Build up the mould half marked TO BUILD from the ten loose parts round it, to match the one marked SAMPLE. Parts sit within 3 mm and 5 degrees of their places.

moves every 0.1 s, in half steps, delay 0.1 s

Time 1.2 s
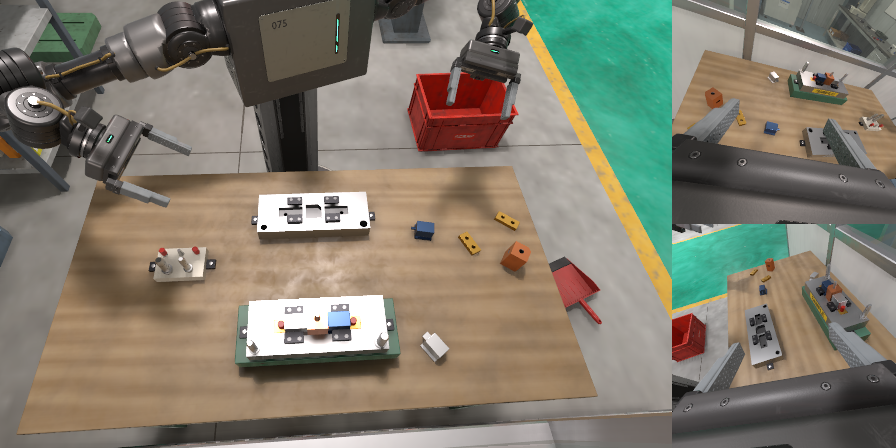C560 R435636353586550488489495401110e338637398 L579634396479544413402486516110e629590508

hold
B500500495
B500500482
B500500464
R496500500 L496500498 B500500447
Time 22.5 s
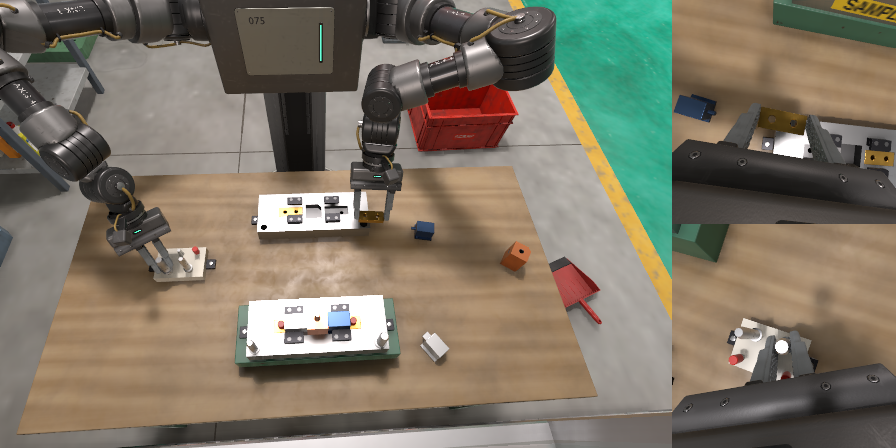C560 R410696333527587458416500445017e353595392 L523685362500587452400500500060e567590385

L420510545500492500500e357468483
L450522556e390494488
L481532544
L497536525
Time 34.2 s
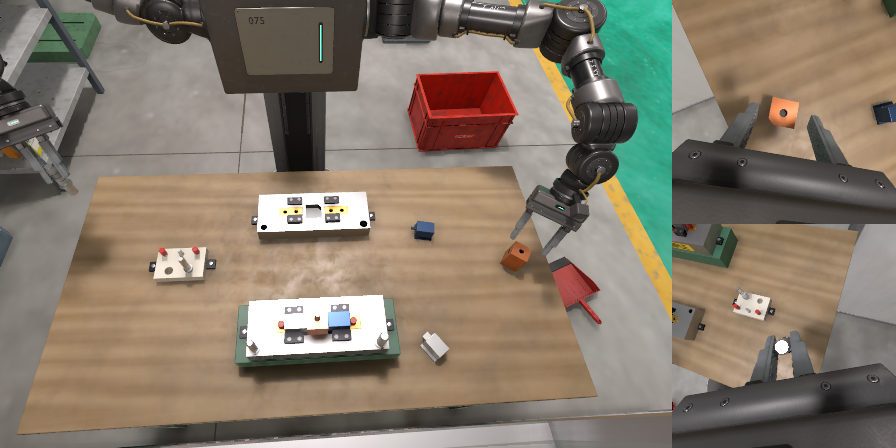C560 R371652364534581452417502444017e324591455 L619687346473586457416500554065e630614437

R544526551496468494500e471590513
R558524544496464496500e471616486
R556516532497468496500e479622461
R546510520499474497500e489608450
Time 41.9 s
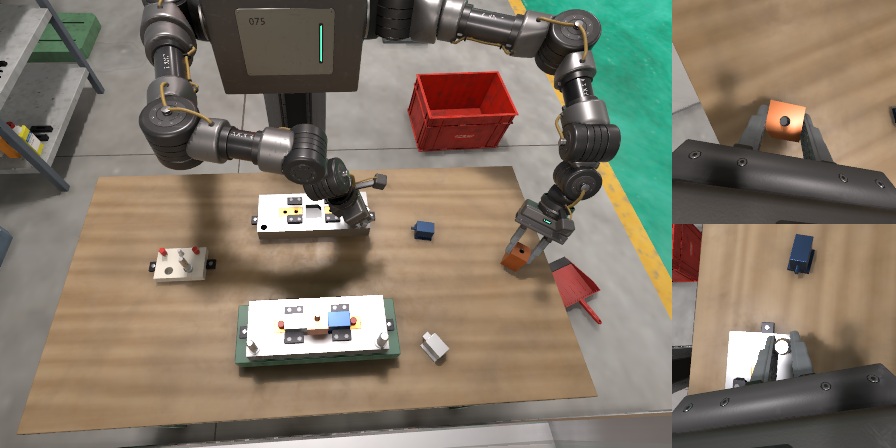C560 R527691366547587516532500405017e434625368 L617698344472586457416500555040e629619433

R500510500
R500510500
R500510500
hold
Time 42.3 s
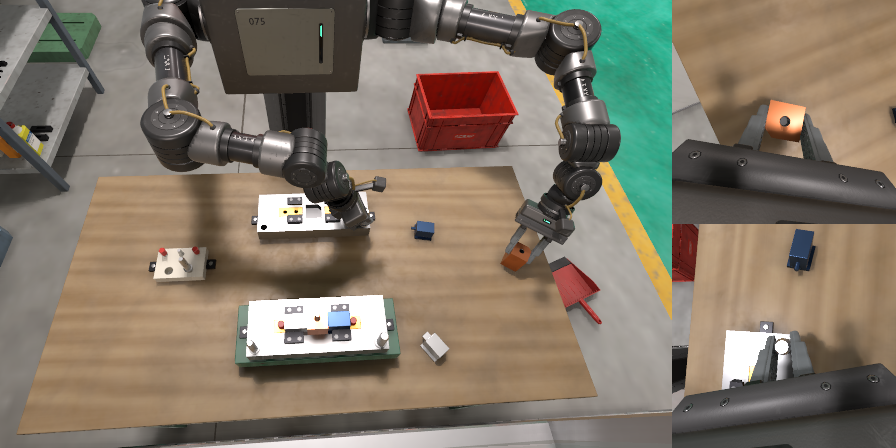C560 R527693366547587516532500405017e434626368 L617698344472586457416500555040e629619433

R500502500
hold
hold
R500500500498500499512
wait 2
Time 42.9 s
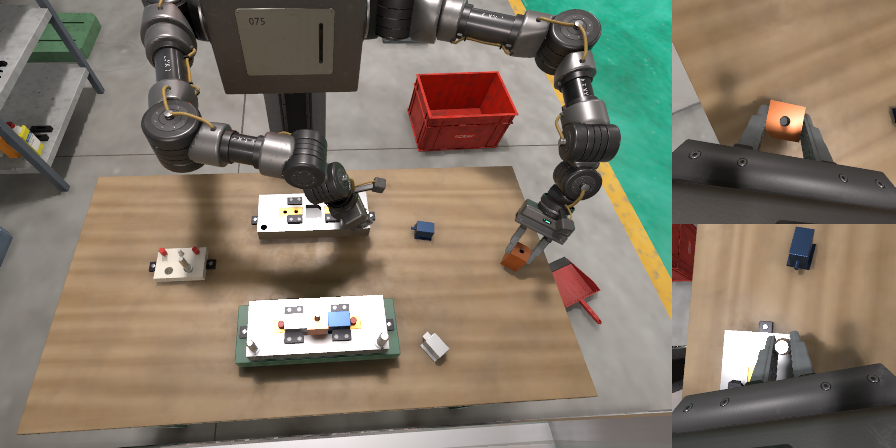C560 R527693366547587515532499405029e434627368 L617698344472586457416500555040e629619433

hold
hold
hold
R492476498 L497472501
R484450497500500500496 L490446502500498500500
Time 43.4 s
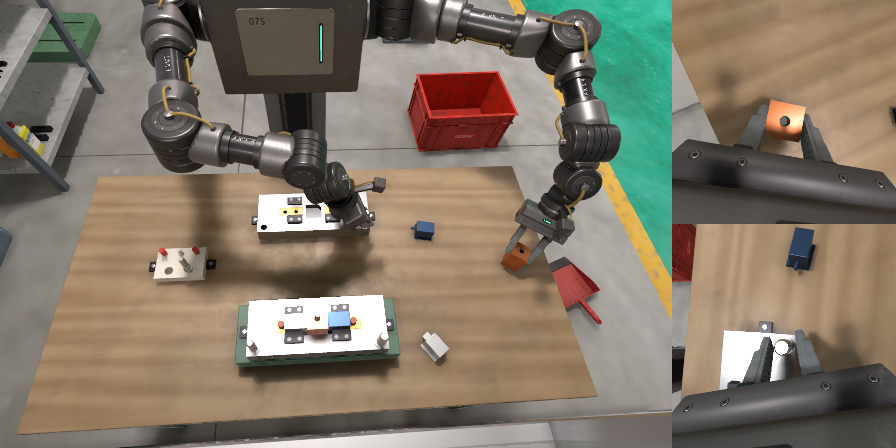C560 R527692366547587515532499405029e433626368 L617698344472586458416500554040e629619434

R466426492500502500500 L466418506497496501500
R444424492500508500500 L441406515500494500500
R418444486500522500500 L417410519498490499500
R397472483501536498500 L403424519500486500500e503474517
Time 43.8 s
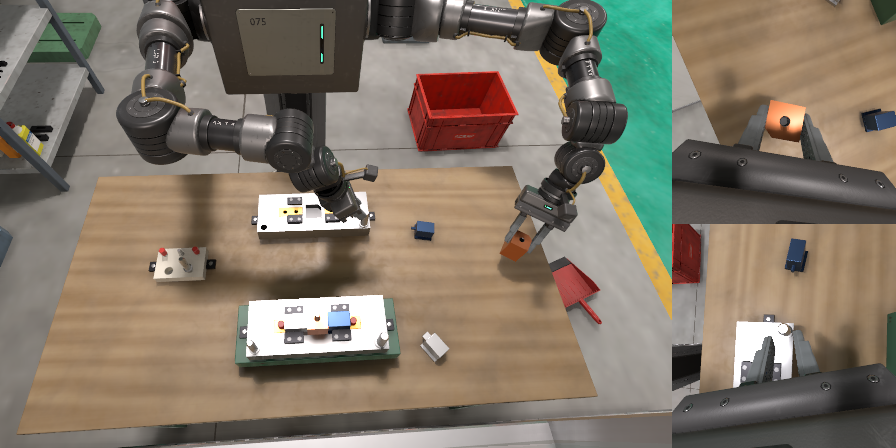C560 R517679364548587512525499403025e422618367 L608682346475586456414500551040e630614438

R393494478503548499500 L394444521499484502500e497474505
R397498478502554501500 L390450519499484502500
R401502480500556500500 L389460526499484502500
R402502483500556500500e412496510 L391464526499484502500
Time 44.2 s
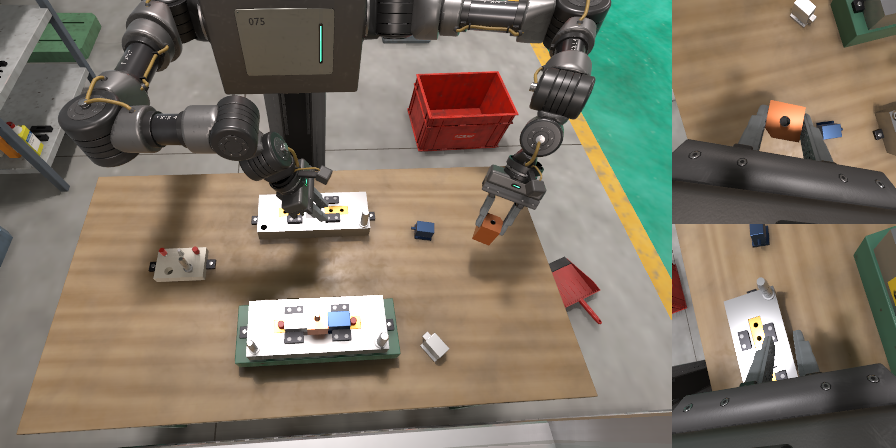C560 R496678359550587494489500401025e400620366 L587673351480586454408500540040e629609437

R399506483500558500500 L387470525500482500500
R398506481501558503500 L385472521500482500500
R396508480502558501500e433480518 L383476520500482500500e450446426
R396508480500558500500e437466520 L385480517499482502500e435438419
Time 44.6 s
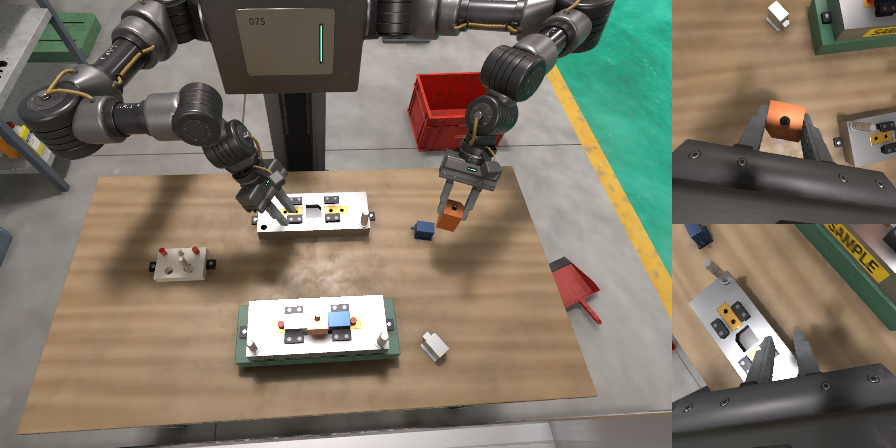C560 R473680355542587473446500416025e385618370 L561668356487586451404500527040e622601425

R395510482500558500500e442466523 L386484515499482502500e417434410
R396510484500556500500e451458523 L384490514500482500500e400438404
R397510483502558501500e459450524 L385492512500482500500e382440404
R395510482502558501500e466450523 L384496514500484500500e368442410
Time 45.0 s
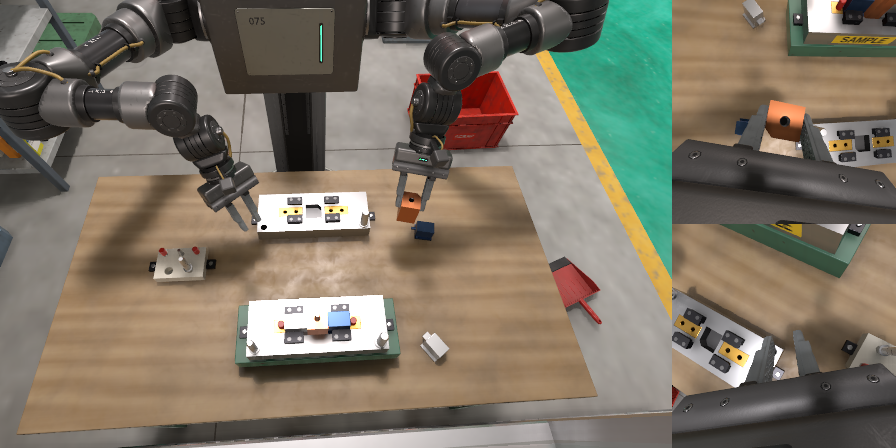C560 R454681353531587460420500440025e374610375 L541667358492586450401500516040e602588406

R394510484501558503500e471454522 L386498518499484502500e357446423
R393512485499556502500e473460522 L386502524499484502500e343448434
R392516484499554502500e470466525 L386506528500482500500e325440452
R393520483500548500500e463478526 L390512533500484500500e325450467
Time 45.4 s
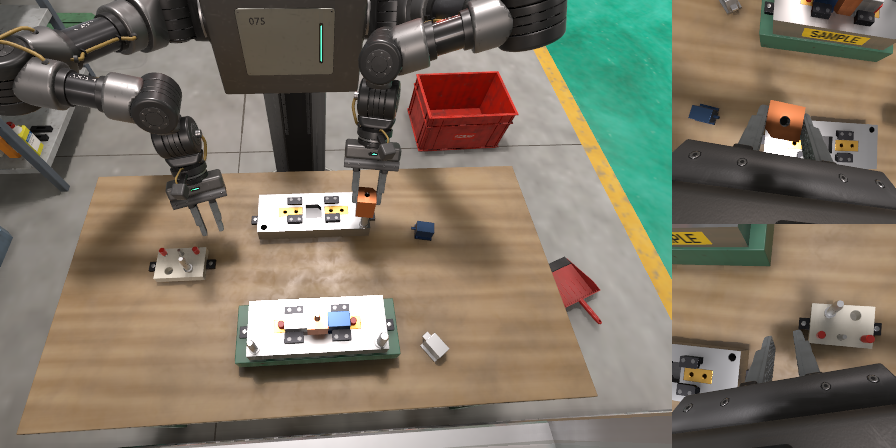C560 R433684349513587452403500475025e367602380 L518668363498586449400500504040e570577393

R398526481500538500500e453502528 L393522536500486500500e330472474
R411534481500526500500e447524525 L399532542500490500500e341500479
R444542486502514501500 L420548541500492500500e365522480
R477538488 L443558534499494502500e391536482
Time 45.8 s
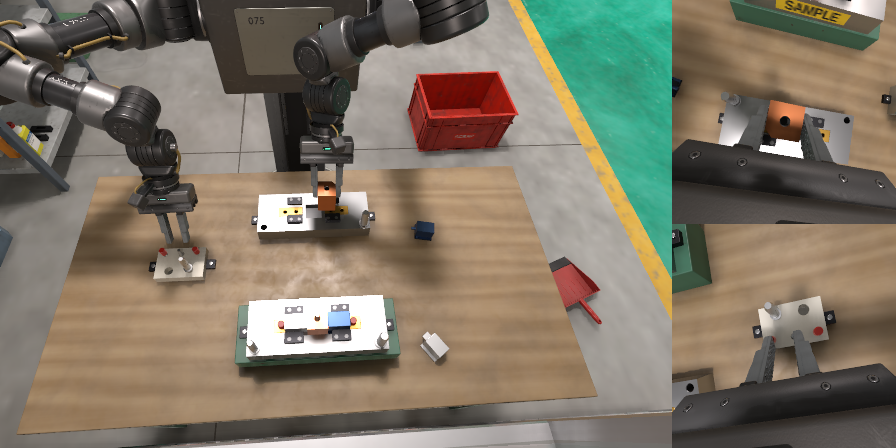C560 R415692346503587451400501495025e358605385 L496677371502586449400500496040e538576388

R496524494 L472556520e431542482
L493546510e463538484
L503524504e487522491
Le496506498
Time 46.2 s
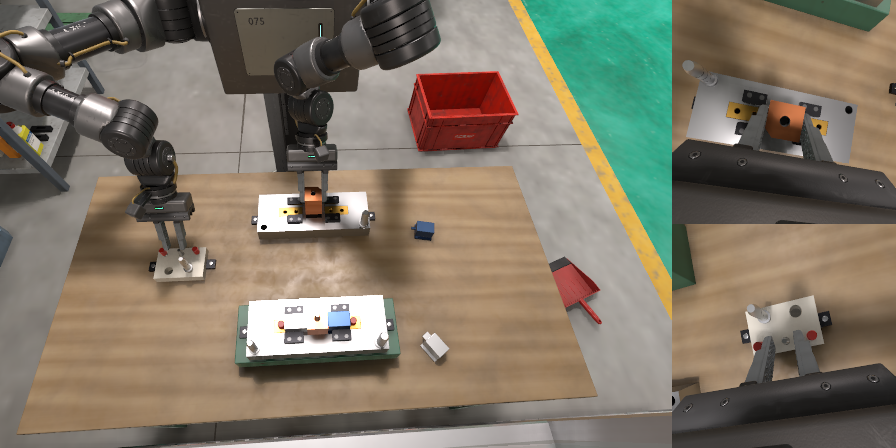C560 R415694345503587451400500495025e358608385 L494686373502586449400499495040e528584385

L499494502500500500500
hold
hold
L501496503
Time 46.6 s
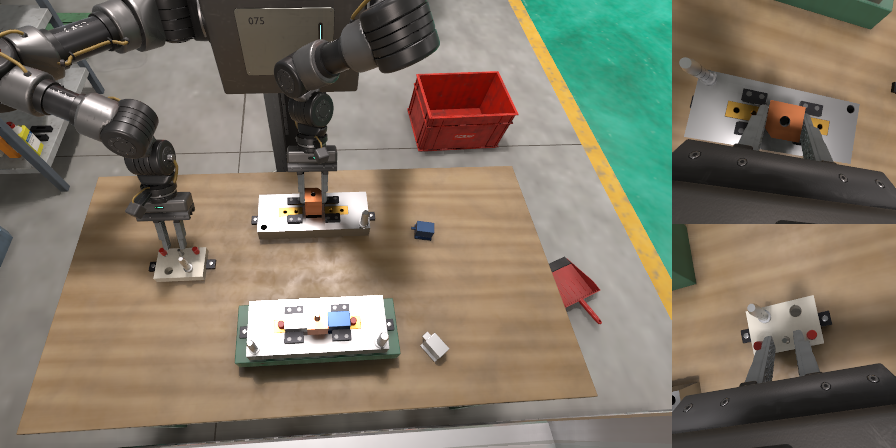C560 R415694345503587451400500495025e358608385 L494686373502586449400499495040e528584385

hold
R504498502
hold
hold
hold
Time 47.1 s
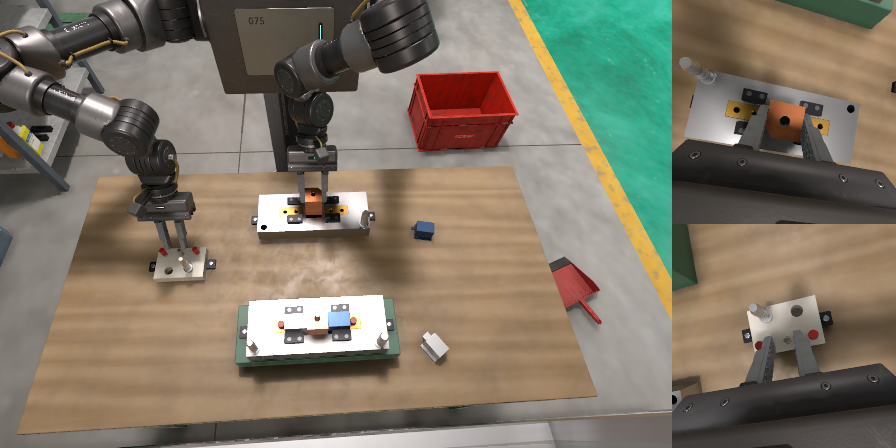C560 R415694345503587451400500495025e358608384 L494686373502586449400499495040e528584385

hold
R499504502 L500498500
R499508502 L498502499
R498510499499500502500 L498504499500498500500
R498510499 L498504499
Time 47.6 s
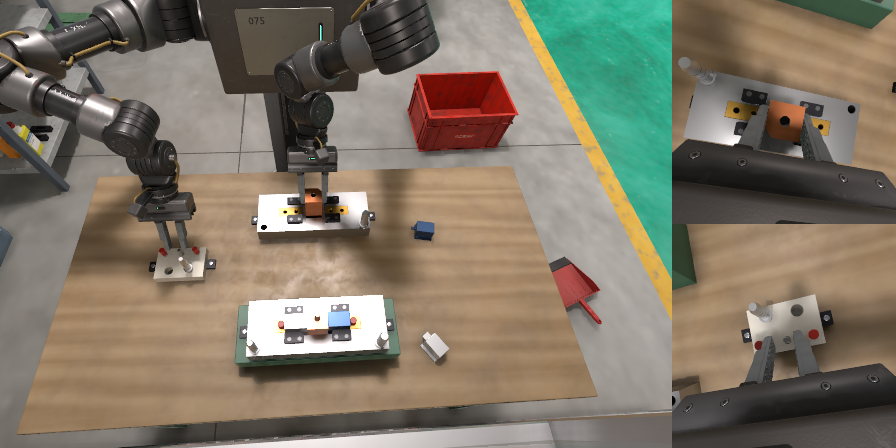C560 R415695345503587451400500495025e358609384 L494687372502586449400499495040e528585385

R500508500 L500504500
R500508500 L501504503
R501508498 L501506503
R501510498 L501506503
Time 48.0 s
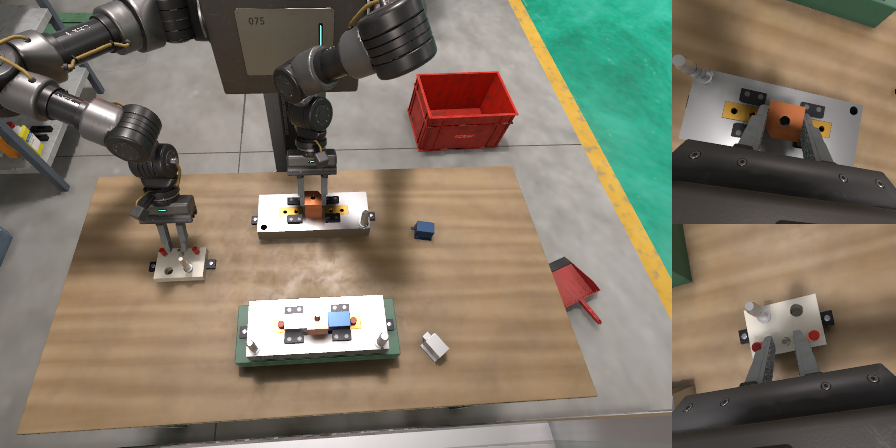C560 R415697345502587451400500495025e359610383 L494689372502586449400499494040e527587384

R500510500 L499506502
R498510499 L499506502
R498508499 L499506502
R501508498 L501506503
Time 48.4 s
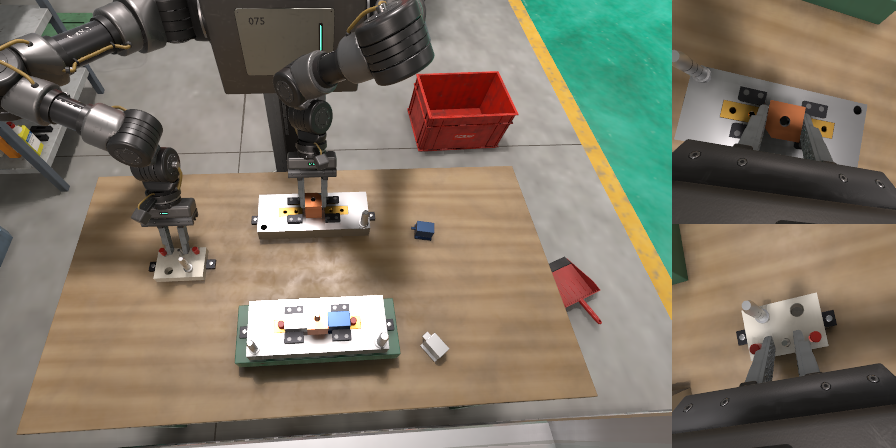C560 R415699344502587451400500495025e358612383 L494691372503586449400500494040e526589383

R501510498 L501506503
R501510498 L501506503
L499502502
hold
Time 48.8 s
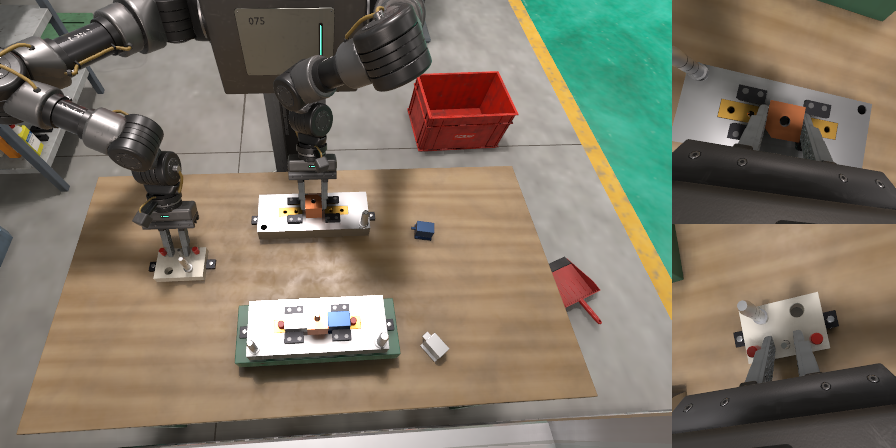C560 R415701344502587451400500495025e359613383 L494693372503586449400500494040e526590382

hold
L501496503
hold
hold
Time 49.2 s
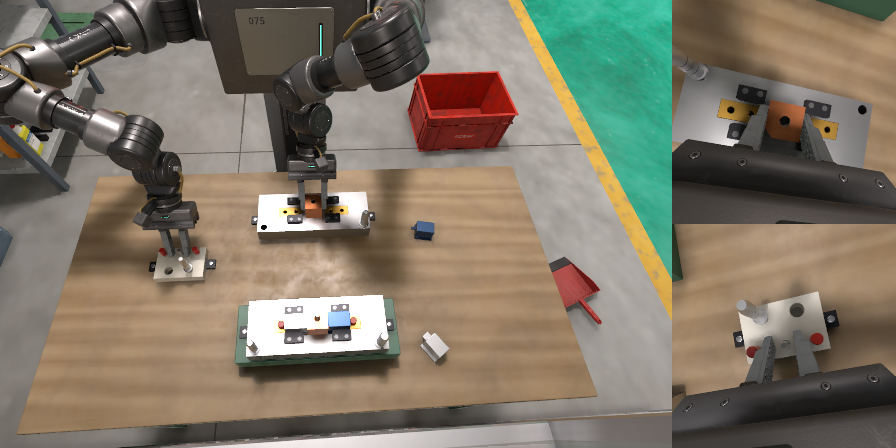C560 R415701344502587451400500495025e359613383 L494693372503586449400500494040e526590383

hold
hold
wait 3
R500500500500500500475 L499500502500500500511
hold
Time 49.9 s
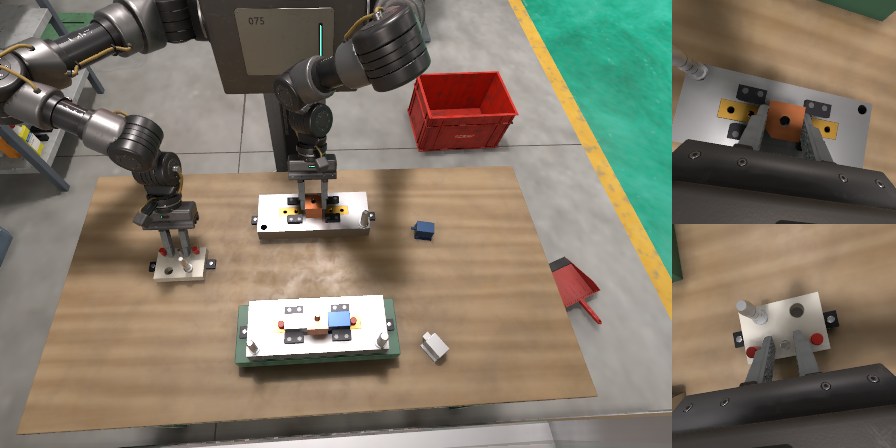C560 R415701344502587451400500495014e359613383 L494693372503586449400500494044e526590382

hold
hold
hold
hold
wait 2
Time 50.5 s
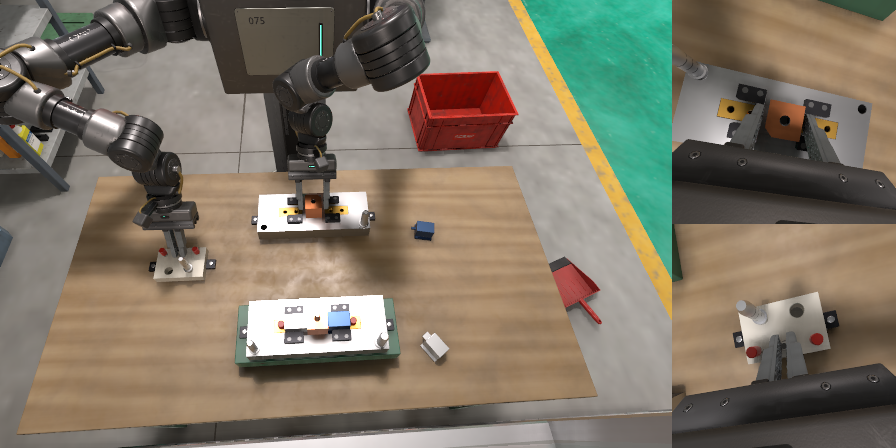C560 R415701344502587451400500495008e359613383 L494693373503586449400499494051e526590382

L502500501
hold
L502500501501500498500
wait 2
R500488500 L499476506e496470513
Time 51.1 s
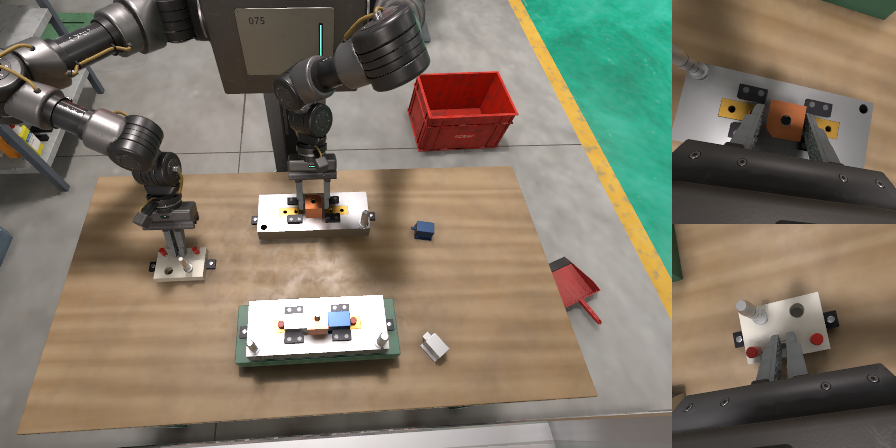C560 R415701344502587451400500495008e359613383 L494693373503586449400500494051e526590383

R500474500 L498450513500500500503e490432533
R499458502 L499418515e505404549
R503450504 L505400513500498500500e529402554
R515434505500496500500 L516390499500494500500
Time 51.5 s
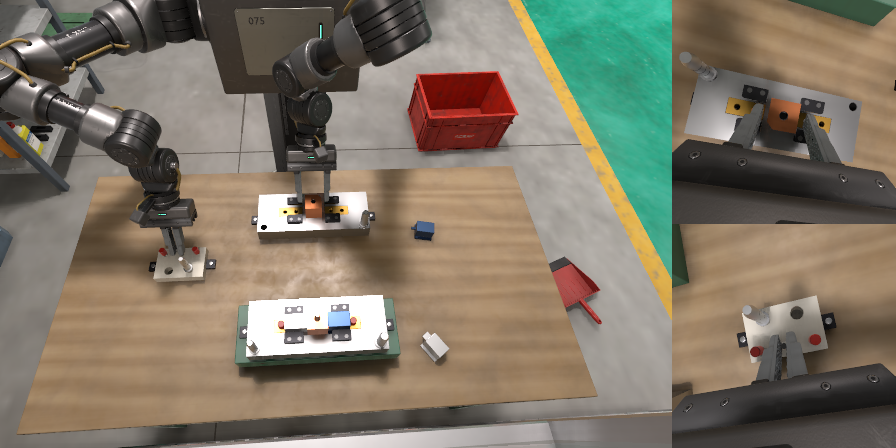C560 R415694344502587451400500495008e358608384 L494678375503586449400500494054e527574391

R534422512500492500500 L529390483500490500500
R553416519500488500500 L541396467500488500500
R572420526500484500500e554424495 L550402453500486500500
R585430531500482500500e572412495 L559418440500484500500
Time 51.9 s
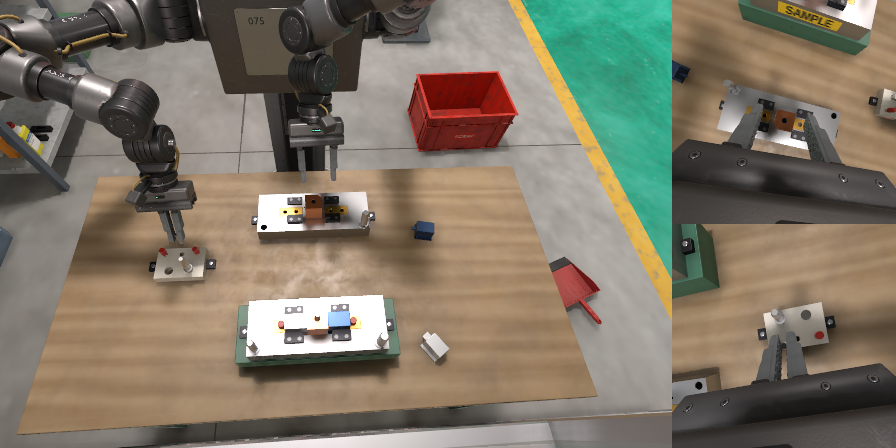C560 R422680347506587451401500489008e364596384 L500660371507586449401500487054e543561400

R592440534502480501500e580416495 L564428429498484499500
R598452537502480501500e581436493 L568444420498484499500
R599460538500480500500e584452492 L571456415498484499500
R603468540500480500500e587460492 L572472408498484499500
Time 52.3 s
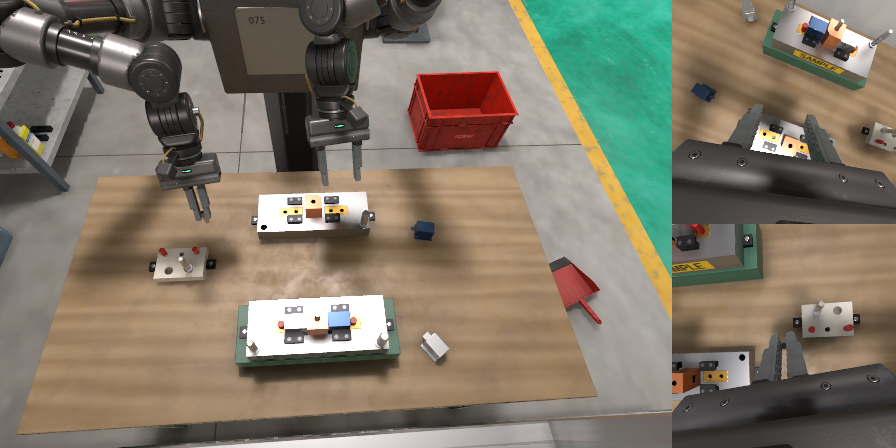C560 R441669353512587452403500476008e381582383 L512646356512586450403500476054e557559403

R605472541500478500500e590466493 L573484407497484501500
R607482542500478500500e591474492 L575498408497484501500
R607488542500480500500e595480493 L575510408498484499500
R607498542501480498500e596490496 L572522408498484499500
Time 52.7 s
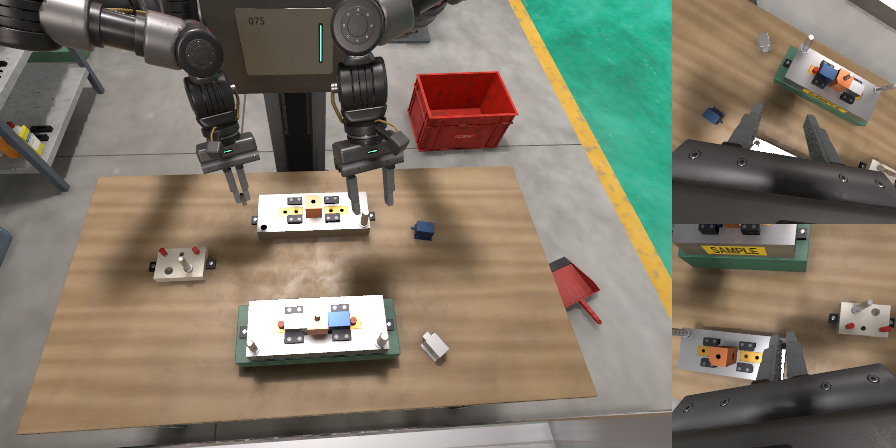C560 R466664362519587454408499460008e400575381 L529644335518586452407500464054e564564400

R605506541501480498500 L569534409498484499500
R605518541500480500500 L568546413496484498500
R599532538500484500500 L566554416496484498500e491552460
R581550531500488500500 L561564421498484499500e490560457
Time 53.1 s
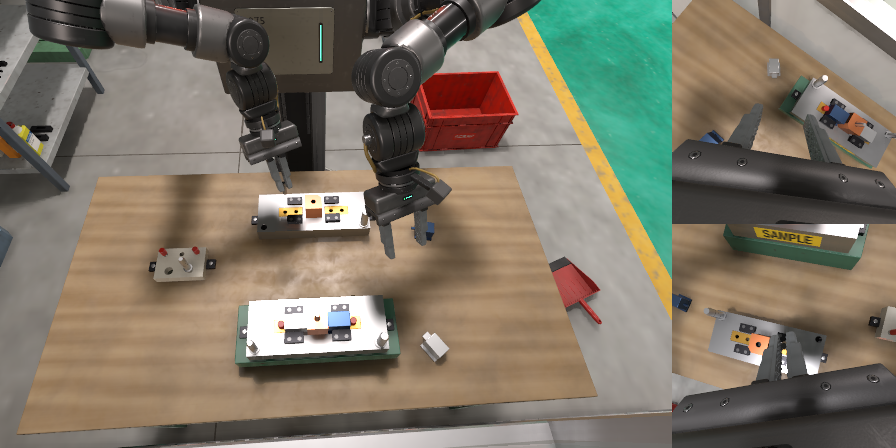C560 R484666369524587457414499449008e421577380 L541650319523585454411500455054e564574393

R556560523501492498500 L557572425498484499500e494578453
R528558511 L552584432496484498500e494588453
R509546504 L545590435496486498500e491594455
R499526502 L539596443496488498500e494604459
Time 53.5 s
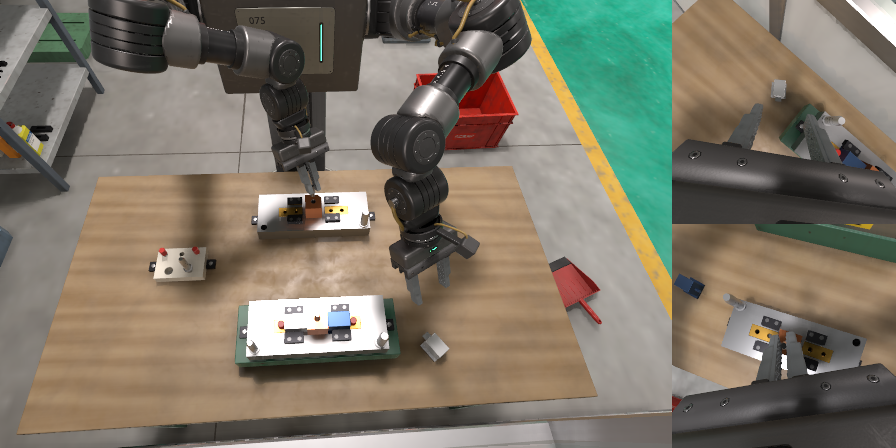C560 R495678373527587459416500445008e431586377 L554668302529585456417500444054e562591383

L535600452498490499500e490608462
R500500500 L530600461498492499500e493602474
L522592469e486588478
L515578478498498499500e488566488
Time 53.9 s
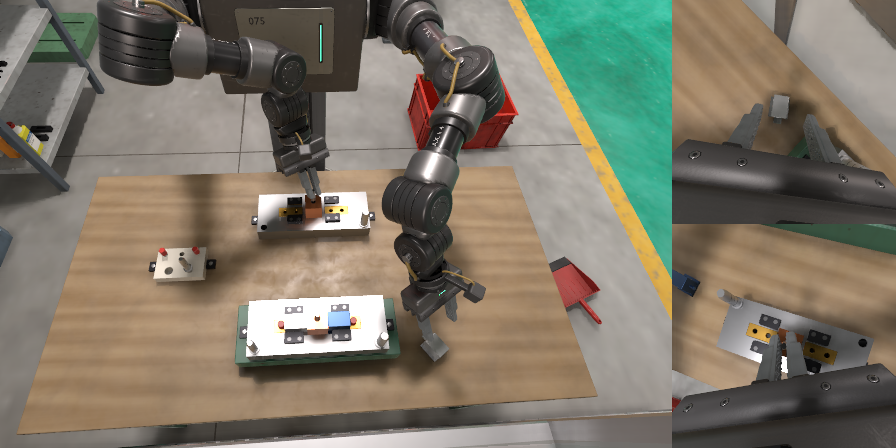C560 R495679373527587459416500445008e431586376 L560685295532585458420500440054e560611377

L507554486e492544494
L500528496
hold
L497502501
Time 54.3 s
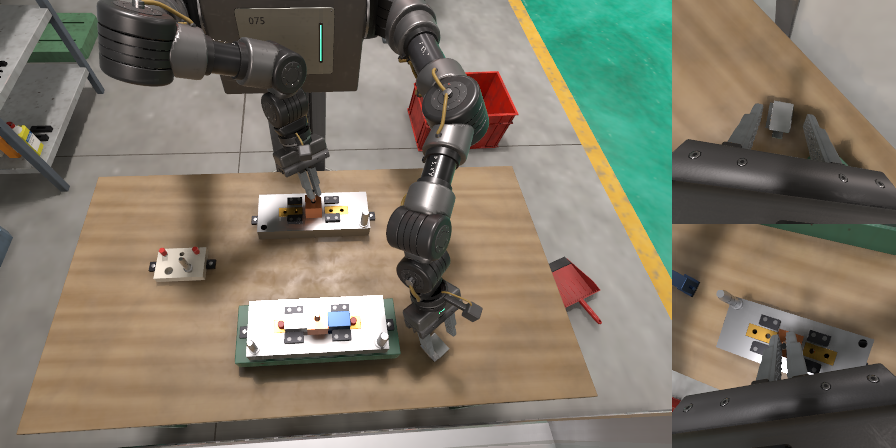C560 R495679373527587459416500445008e431586376 L562694292532585458420500440054e559617376

hold
hold
hold
L500500500
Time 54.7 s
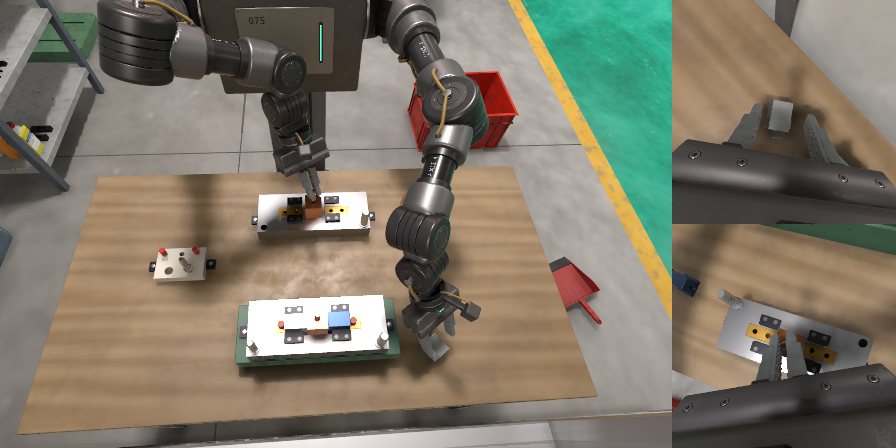C560 R495680373527587459416500445008e431586376 L562694292532584457420500440054e559617376

R499504502 L501502498
R500508500 L503508499500498500500
R498510499 L504510497
R498510499 L505512498500498500500
R500510500 L504510497
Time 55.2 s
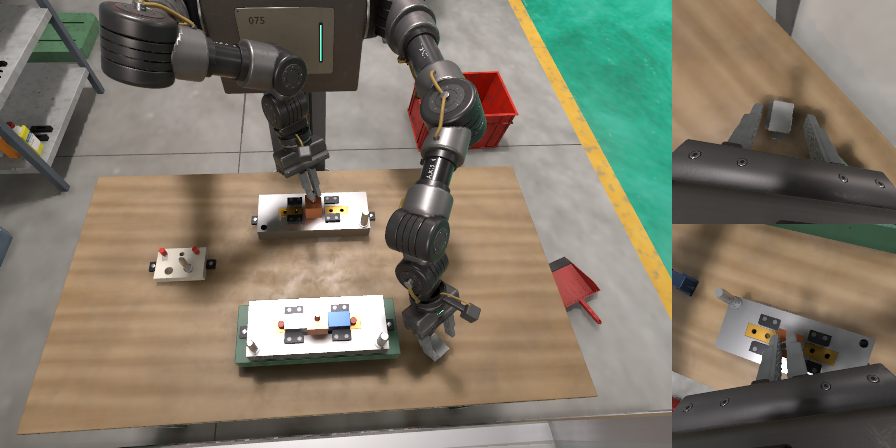C560 R494681373527587459416500445008e431588376 L562696292533585458421500439054e558619376

R501510503 L503510499500498500500
R500510500 L501510498
R500510500 L501512498
R500510500 L501510498
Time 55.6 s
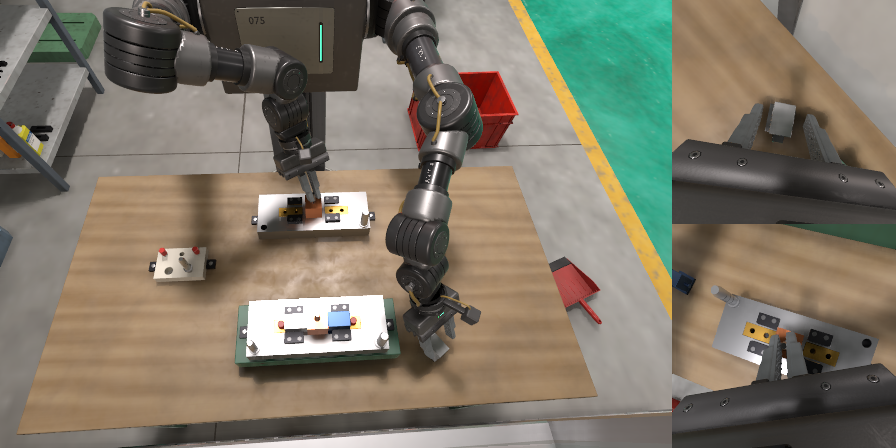C560 R494683373527587459416500445008e432590375 L563699291533585458422500438054e557621376

R500510500 L501510498
R500510500 L501510498
R500508500 L502510496
L502510496
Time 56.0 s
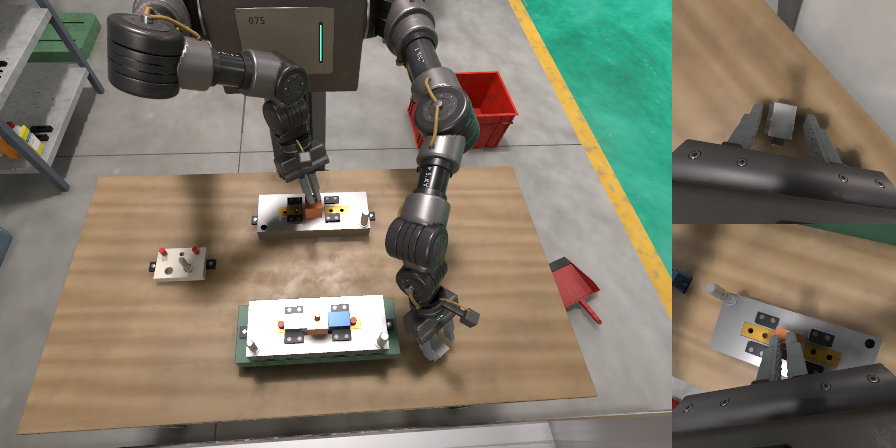C560 R494685373527587459416500445008e433591375 L563701291533585458422500438054e556623375

R500504500 L504512497
L503512499
L503510499e503516499
L501506498
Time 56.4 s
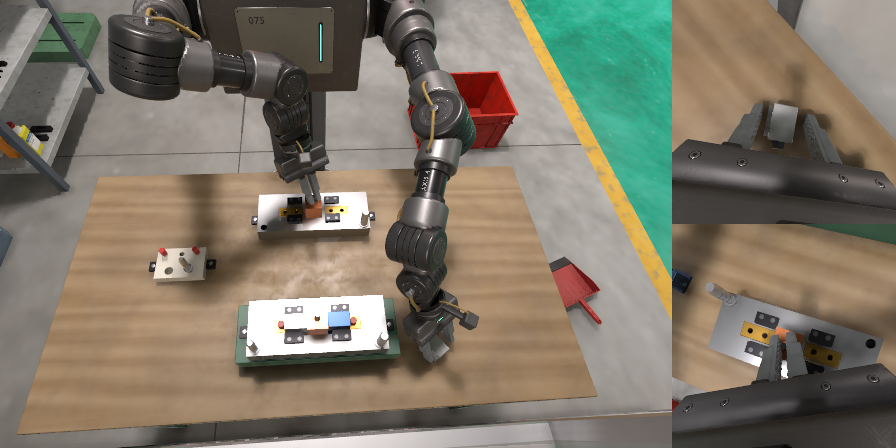C560 R494685373527587459416500445008e433591375 L564703290533585458421500438054e555625375

hold
hold
hold
R500500500
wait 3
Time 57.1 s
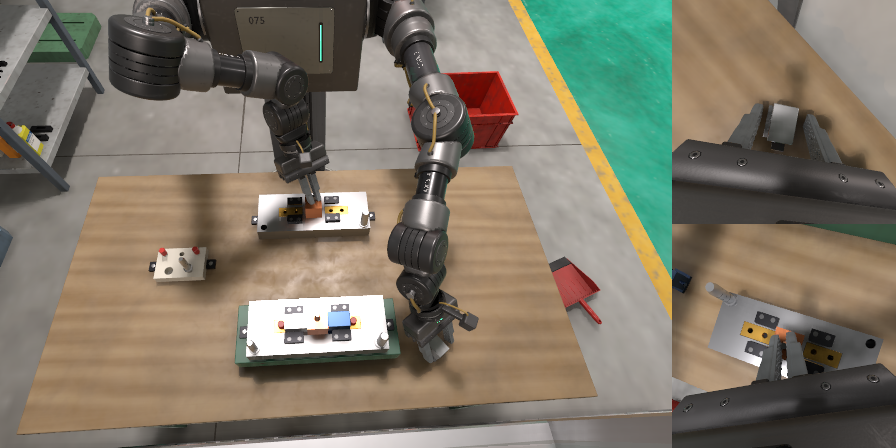C560 R495685373527587459416500445008e433591375 L564703290533585458422500438054e556626375

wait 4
R500500500500500500512 L500500500500500500460
L500500500500500500460
L500500500500500500460
L500500500500500500460
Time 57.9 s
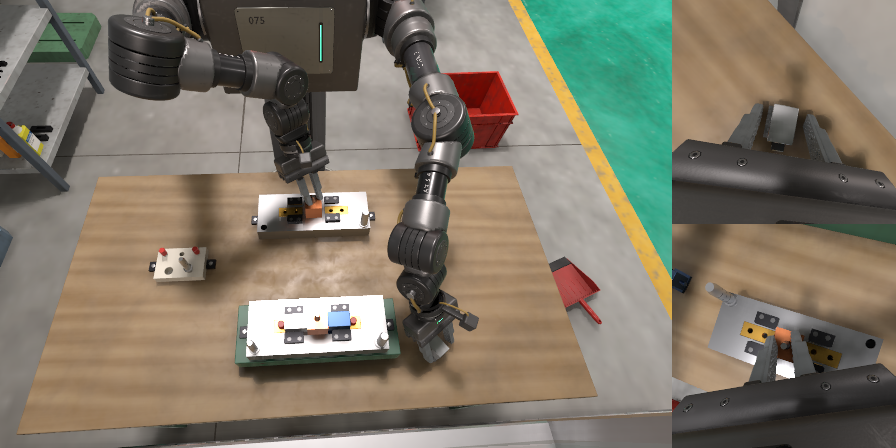C560 R495685373527587459416500445020e433591375 L564703290533585458422500438036e555626375

L500500500500500500464
hold
hold
hold
R496480504 L499474502
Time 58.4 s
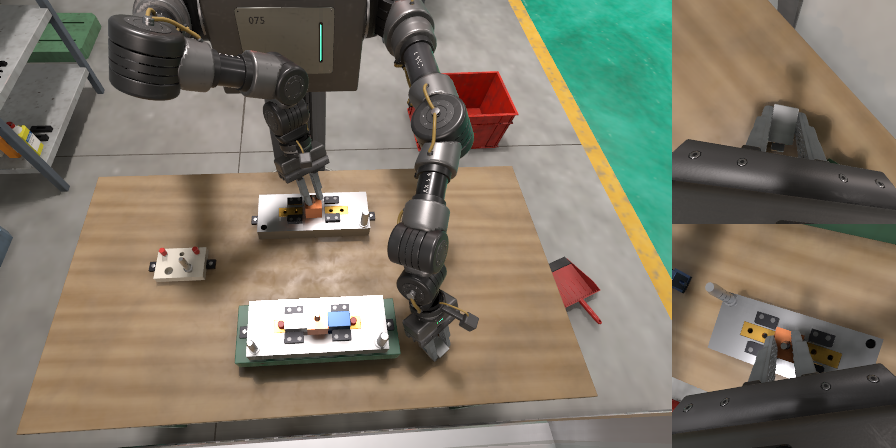C560 R494685373527587459416500445020e433591375 L564703290533585458422500438030e555626375

R488460507498500499509 L496446503
R462448504 L490410506500508500500
R433454496 L479392514500518500500
R408472479 L469382523498528499500
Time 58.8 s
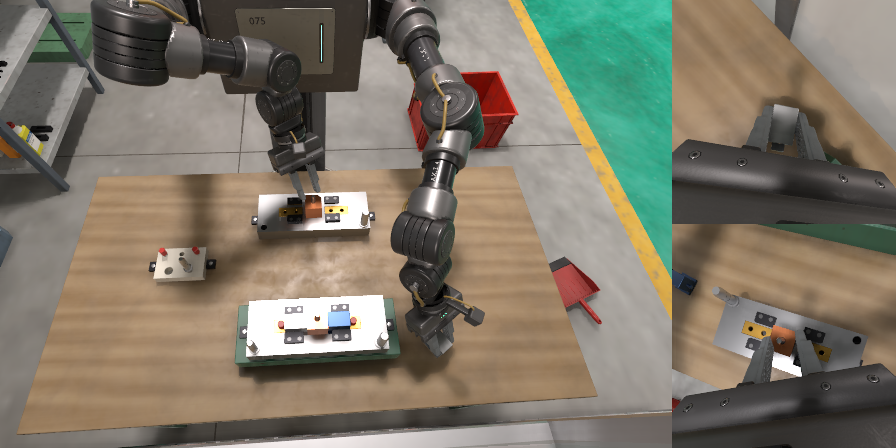C560 R488677373527587458416500445029e424584376 L562689291531585457418500443030e561615377

R401492465 L456390530500536500500
R398506454e371518490 L447396536500544500500
R399508452 L438402543502550501500
R398508458 L432410551499552502500
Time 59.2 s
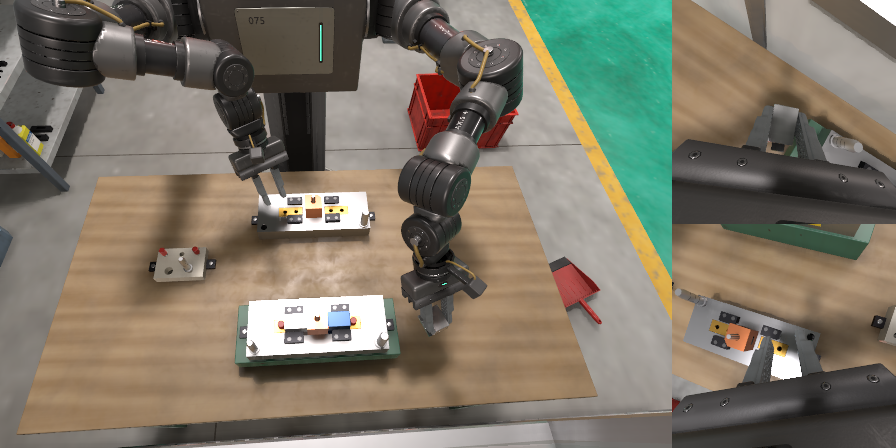C560 R465677364527587458416500445029e399587375 L551666300515585449404501472030e573599383

R396510462 L425416557499554502500
R394512466 L418426562500554500500e534446539
R393512467 L414434567502554501500e525452535
R393512472 L411444572502554501500e523460531
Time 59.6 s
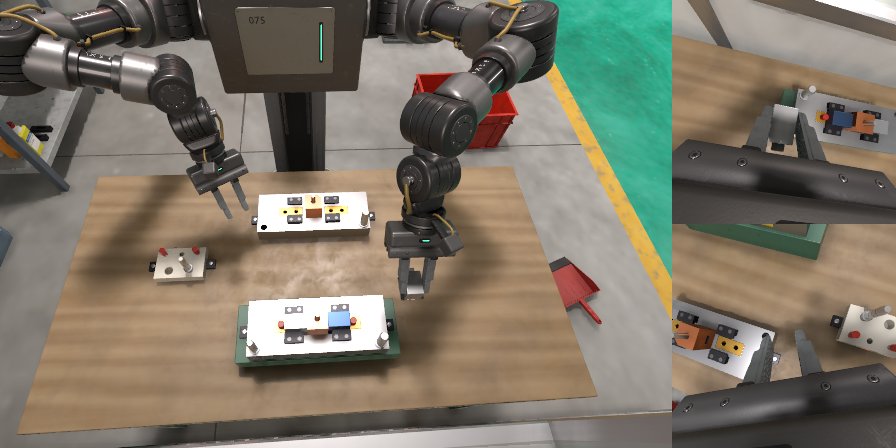C560 R446679358527587458416500445029e371595380 L537654311498585447400500504030e580588391

R393514474 L407450575500554500500e520468528
R394514479 L406462578500554500500e513476520
R393518481 L405472580500554500500e508484515
R394520479 L402482581501554503500e503488508
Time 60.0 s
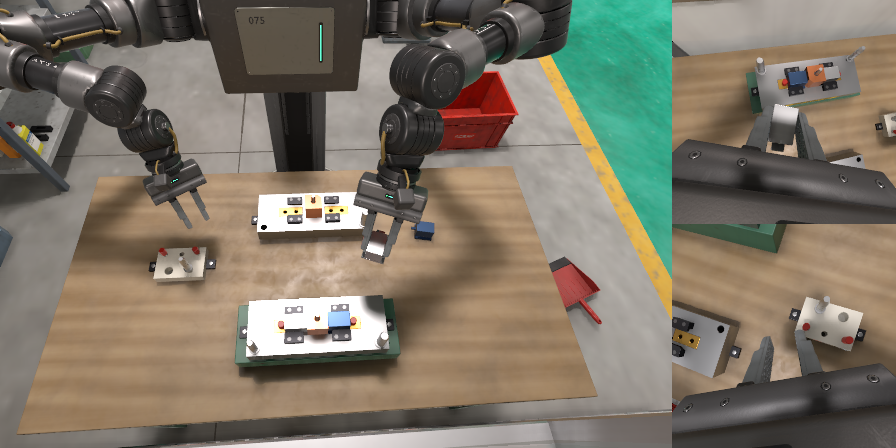C560 R424682354527587458416500445029e348604394 L519646326479585451409501540030e583583395

R396524475 L400490580501554503500e496494503
R410530471 L402502581502556501500e491498496
R428536474 L404512582500556500500
R460538478 L406524581499554502500
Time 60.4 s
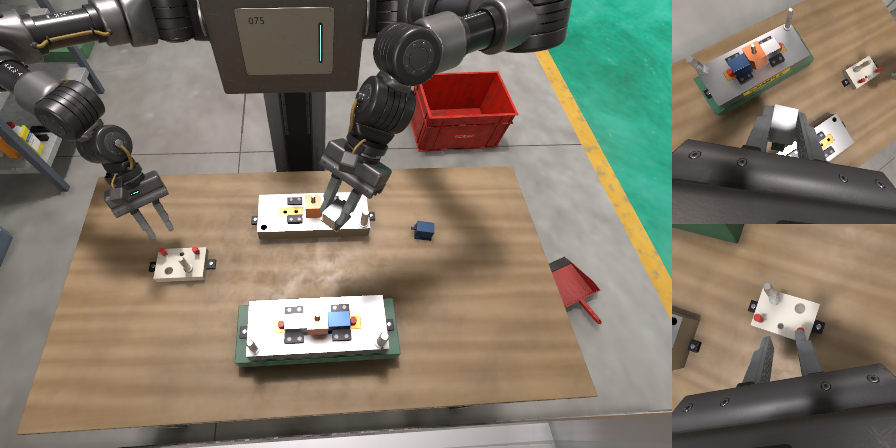C560 R406688349527587458416500445029e335613406 L500646343462585462430501571030e581582395

R485538486 L408534582501554503500
R501524494 L414546580502554501500
L418556576500554500500
L423570571500552500500
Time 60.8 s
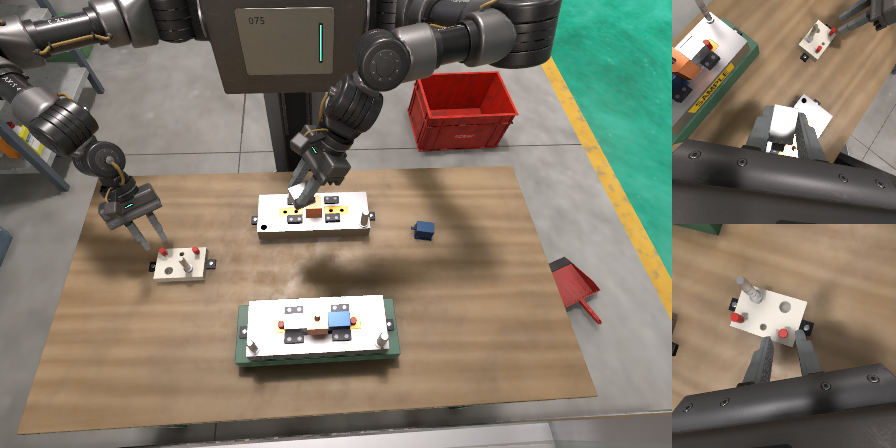C560 R404693347527587458416500445029e334616407 L483656358451585479460500592030e575588389

L431578564501548503500e456550463
R500500500 L442588554501538503500
L454598544499530502500
L468600533500522500500
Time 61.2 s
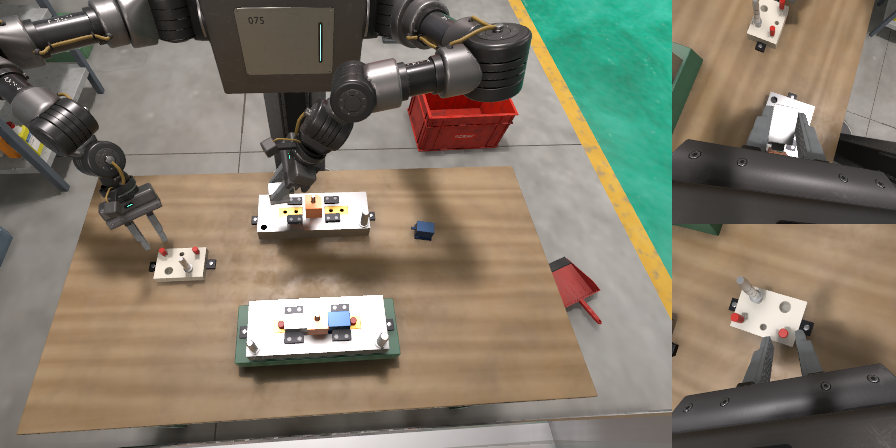C560 R404693347527587458416500445029e334616407 L470676370447585494489501599030e567599382

L481590520500514500500
L492574512500508500500
L497552505
L501526503
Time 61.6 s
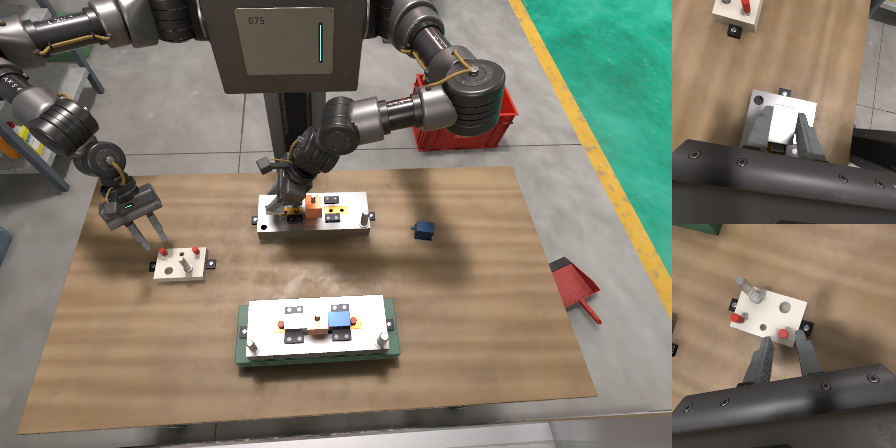C560 R404693347527587458416500445029e334616406 L468690372447585497495500600030e564612378

L500508500
hold
hold
hold
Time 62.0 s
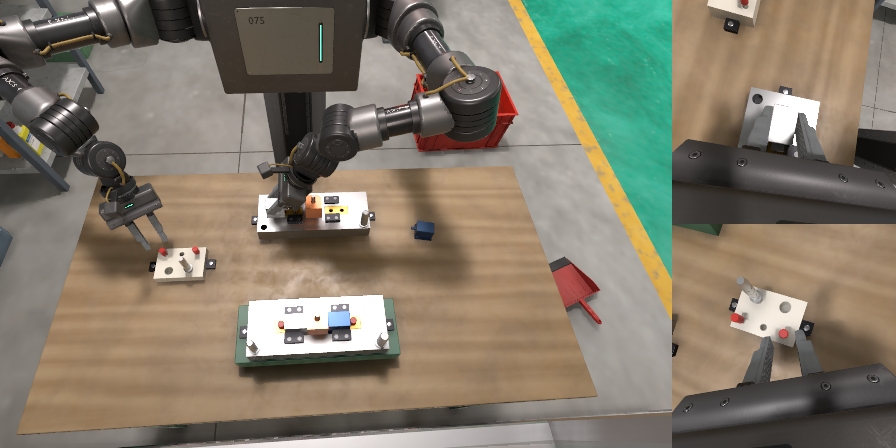C560 R404693347527587458416500445029e334616406 L468691372447585497495500600030e563613378

R500502500 L502498501
R500506500502500501500 L503502504
R502508501 L503504504
R502510501 L501504503502498501500
R503510499 L502506501
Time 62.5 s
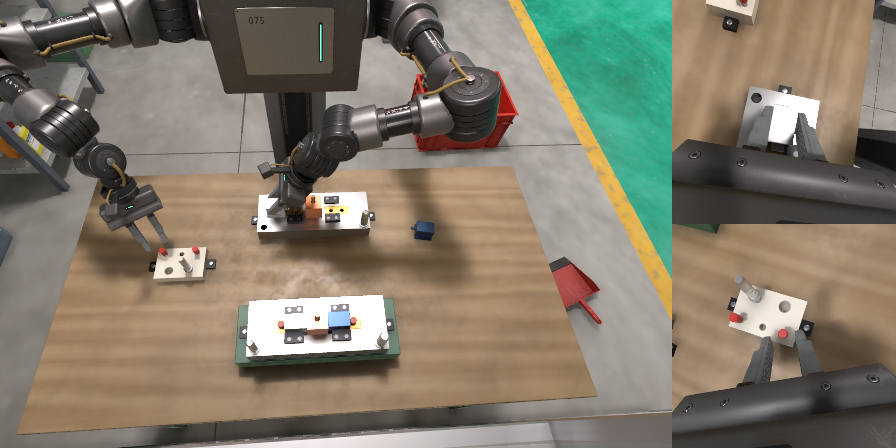C560 R404694347527587459416500445029e335616406 L468692373447585497495500600030e564614378

R501510498 L502508501
R501510498 L506506501
R501510498 L509502500
R503510499e504498496 L513498502e512492504
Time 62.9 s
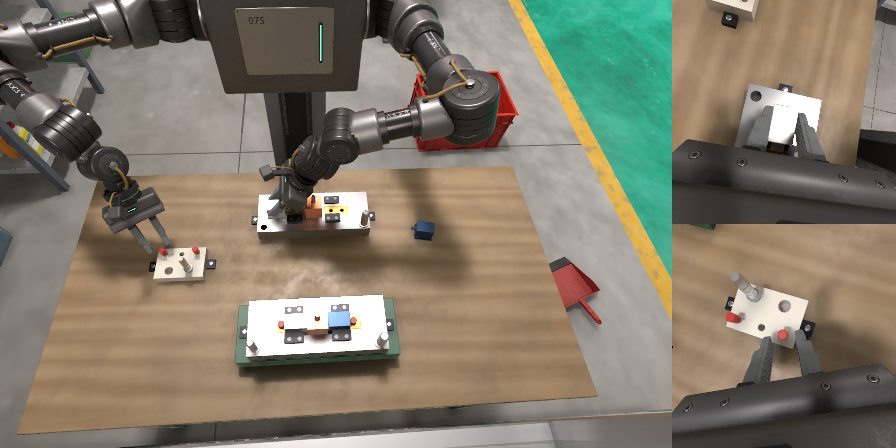C560 R404697346527587459416500445029e335617405 L469693373447584497494500600030e565615378

R503508499 L512498504
R502508496 L513498502
R501510498 L513498502
R503508499 L514498503
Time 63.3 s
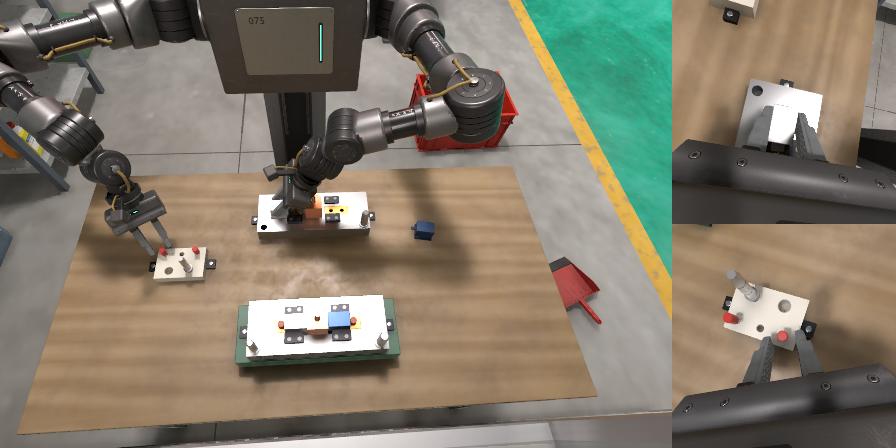C560 R404699345527587459416500445029e336618404 L471693373447584497494500600030e567614378

L513498502
L513498502
L513498502
L512498504
